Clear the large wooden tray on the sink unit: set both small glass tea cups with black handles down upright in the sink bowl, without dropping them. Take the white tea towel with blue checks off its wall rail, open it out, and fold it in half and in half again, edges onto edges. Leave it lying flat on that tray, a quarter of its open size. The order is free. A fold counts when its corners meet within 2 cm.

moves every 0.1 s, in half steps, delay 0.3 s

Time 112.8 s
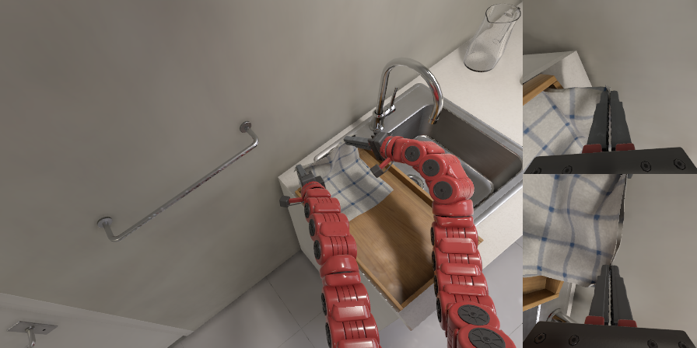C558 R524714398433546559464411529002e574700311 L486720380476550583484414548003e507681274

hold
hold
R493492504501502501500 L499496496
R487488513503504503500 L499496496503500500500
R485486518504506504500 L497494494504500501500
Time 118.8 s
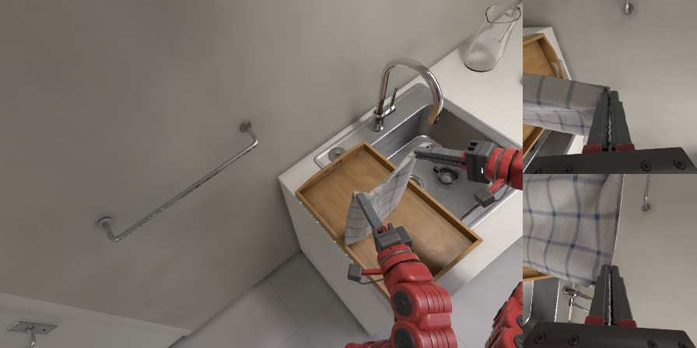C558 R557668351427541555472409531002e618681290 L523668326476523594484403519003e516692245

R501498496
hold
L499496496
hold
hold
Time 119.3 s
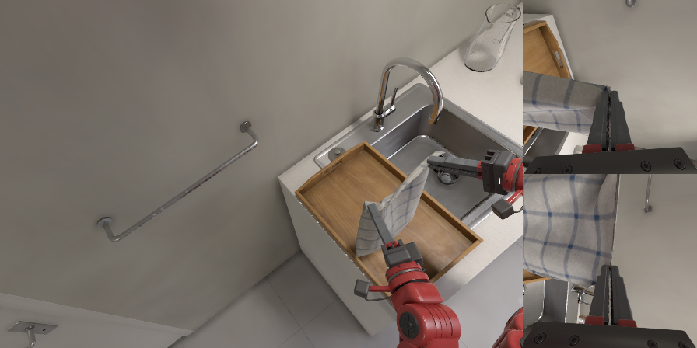C558 R561667345428543554473410535002e624678284 L527667321481521596480404517003e516694242

R500496494 L501496496
hold
hold
hold
hold
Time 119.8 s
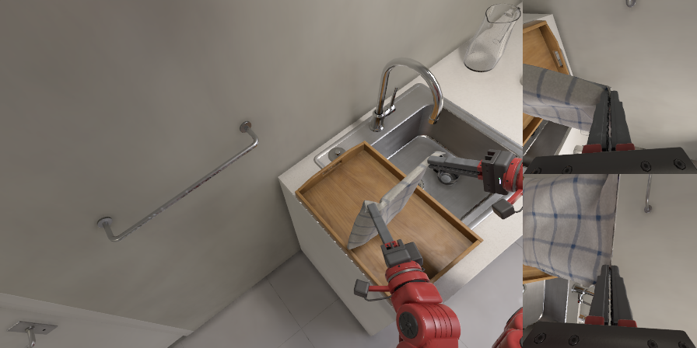C558 R561667345428543554473410535002e624678284 L527667320481521596480404517003e516694242

hold
hold
hold
hold
hold
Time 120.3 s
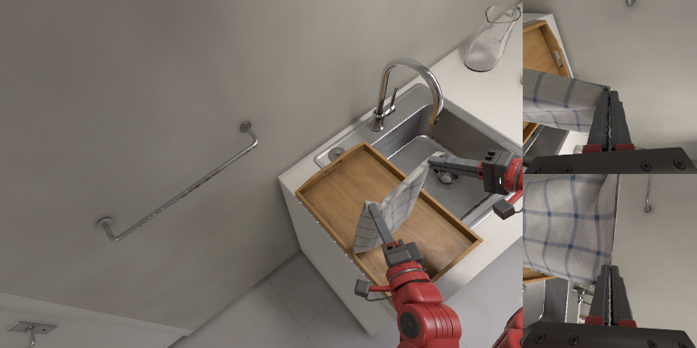C558 R561667345428543554473410535002e624678283 L527667320481521596480404517003e516693242

hold
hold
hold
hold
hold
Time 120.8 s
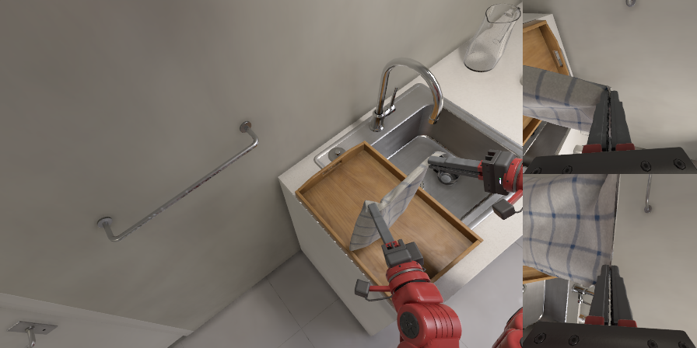C558 R561667345428543554473410535002e624678283 L527667320481521596480404517003e516693242

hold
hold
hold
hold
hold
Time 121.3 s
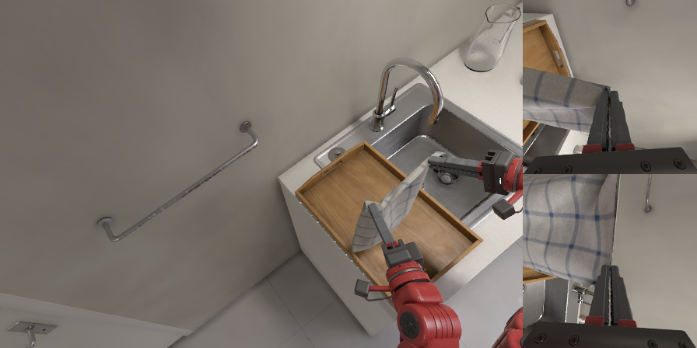C558 R561667345428543554473410535002e624678283 L527667320481521596480404517003e516693242

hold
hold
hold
R500508497500502489500 L497508497500500506500
R497518500498504476500 L496520499500500511500
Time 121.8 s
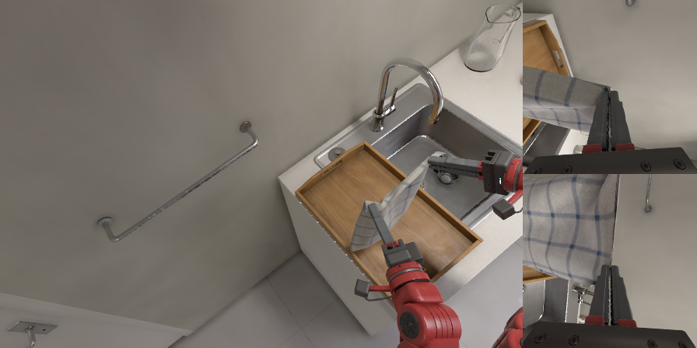C558 R561667345428543554473410535002e624678283 L527667320481521596480404517003e516693242

R493524501498504467500e487458501 L493528501499500516500e490516496
R490522507498504467500e484454499 L490528504497500517500e487518496
R486520511498504473500e480460503 L489526509496500513500
R485518518498504479500e473472513 L486524514496500510500
R479516524498502484500e466484523 L485520521493498507500
R478514528500502489500 L480518526493496504500
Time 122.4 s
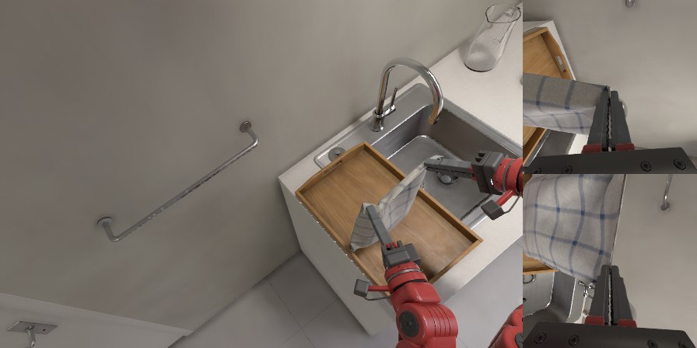C558 R561671346437554555460416536002e622673284 L526672321479521596487402518003e514696241

R475512531500502492500 L479516527492496503500
R473512533 L478514526493496501500
R472508534 L476512527493496501500
R473508536501502499500 L476512530492496500500
R473508536503502500500 L476512530
